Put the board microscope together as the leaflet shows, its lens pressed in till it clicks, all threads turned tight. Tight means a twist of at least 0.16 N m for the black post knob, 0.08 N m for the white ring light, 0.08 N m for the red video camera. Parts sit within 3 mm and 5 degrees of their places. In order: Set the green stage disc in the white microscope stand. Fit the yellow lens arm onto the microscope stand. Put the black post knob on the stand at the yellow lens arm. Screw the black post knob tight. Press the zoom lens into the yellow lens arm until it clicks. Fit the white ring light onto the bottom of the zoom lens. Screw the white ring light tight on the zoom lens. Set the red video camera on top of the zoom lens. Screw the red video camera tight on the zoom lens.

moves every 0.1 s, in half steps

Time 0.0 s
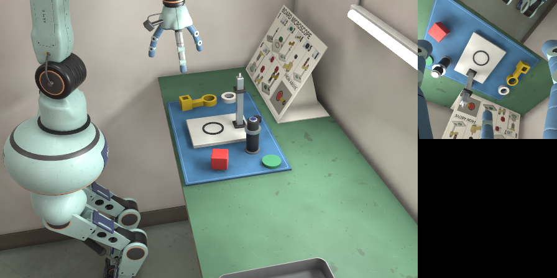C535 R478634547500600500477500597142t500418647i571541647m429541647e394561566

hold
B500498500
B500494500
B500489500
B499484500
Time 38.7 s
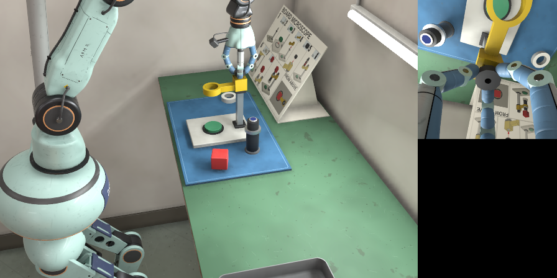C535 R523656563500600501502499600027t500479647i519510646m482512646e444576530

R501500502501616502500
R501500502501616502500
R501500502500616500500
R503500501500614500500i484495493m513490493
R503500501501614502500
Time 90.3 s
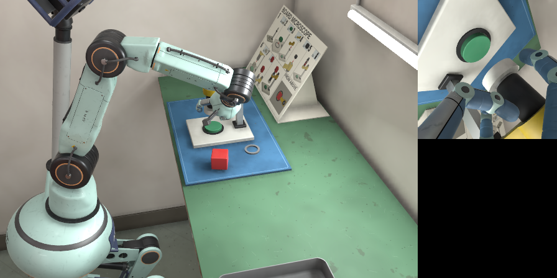C535 R504687553475573563472432568074t500528603i548525648m454525648e437618517

Rm502500499
Ri497500499
hold
hold
hold
R498498494495508497500
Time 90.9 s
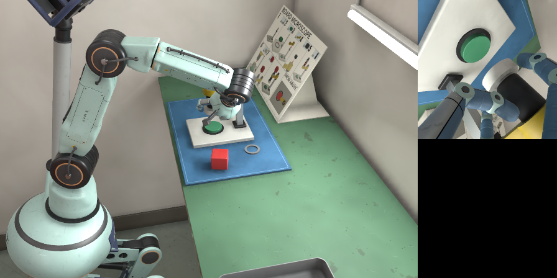C535 R504687553476574563473432568070t500528603i544525647m456525647e437618517

R496496487491518497500
R490492480493532498500
R489490478497538499500
R491494486499524498500
R499498496500508500500
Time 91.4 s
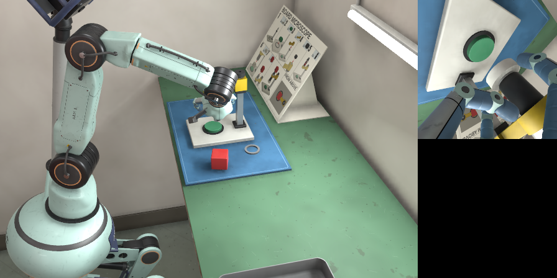C535 R503685548493576564489436576070t500528603i544525647m456525647e425613517

hold
R500500500
R498500501500502500500t500489516i487493499m514493499
R496500499500510500500t500457538i497499499m503499499
R491500499500520500500t500429540i502501500m499501500
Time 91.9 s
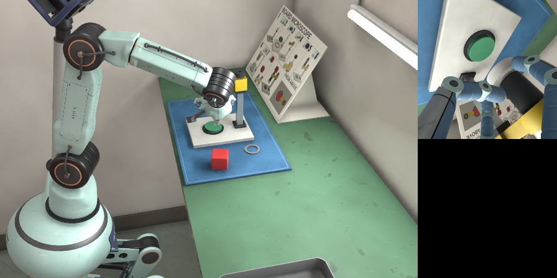C535 R503686548496576564493435576044t500504631i538522646m462522646e424613518

R481500500500538500500t500438526i506503500
R473498502500556500500t500463508
R469498508500572500500t500485501
R468500510500578500500
R471500513500574500500
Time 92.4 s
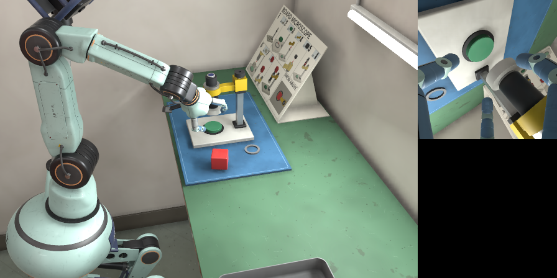C535 R496686550533576556538435566082t500451647i543524647m458524647e397610519

R475500514500566500500
R481500514500554500500
R485500513500544500500
R489500512500536500500
R493500513500532500500
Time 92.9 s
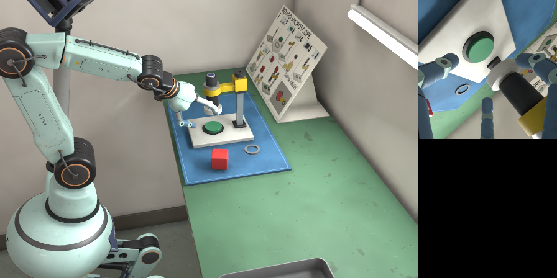C535 R492686553555576536563435543082t500451647i543525647m458524647e380611507

R495500512500528500500
R495500510501524502500
R495500510503524501500
R495500510500526500500
R495502512500528500500
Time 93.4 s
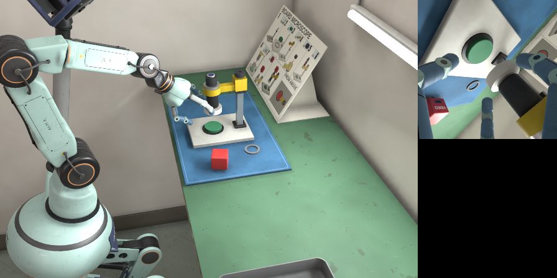C535 R491686556562576522571435526082t500451647i543525647m458524647e383612496

R498502513500534500500
R497500516500542500500
R498498520500550500500
R502500527502560499500
R506500532502570499500
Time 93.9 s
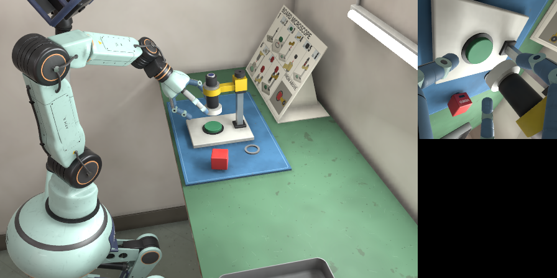C535 R491685560565576496575435496082t500451647i543525647m458524647e401611496

R510500532500578500500
R516502531500584500500
R525506526499586498500
R531510518499586498500
R534510508500584500500
